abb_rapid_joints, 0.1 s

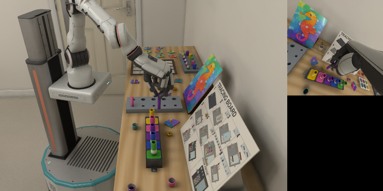R joints 41 19 84 20 65 -84, 623 -324 218, 5 1 -100, 98 16 6, 1, tips 21 54 176, 33 77 178, 9 77 177, -14 60 80, -31 60 72. Torso joints 435. Base. Camera 833 -1225 766, -25 82 -52, 96 28 -2
MoveAbsJ [41.3,18.8,84.4,20.1,64.7,-84.4], vmax, fine, tool0;
g_MoveTo 1.4;
Set_thumb [21.5,54.1,175.8];
Set_index [33.5,76.9,178.0];
Set_middle [8.8,76.7,177.4];
Set_ring [-14.4,59.9,79.5];
Set_little [-31.2,59.6,72.4];
Set_torso [434.9];
Set_base [0.0,0.0,0.0];

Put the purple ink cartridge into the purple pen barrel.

MoveAbsJ [45.3,23.1,79.6,20.2,67.6,-88.8], vmax, fine, tool0;
g_MoveTo 0.0;
Set_thumb [22.5,63.3,172.8];
Set_index [32.8,72.0,176.2];
Set_middle [8.8,72.8,175.7];
Set_ring [-14.3,59.5,79.9];
Set_little [-30.2,58.6,72.9];
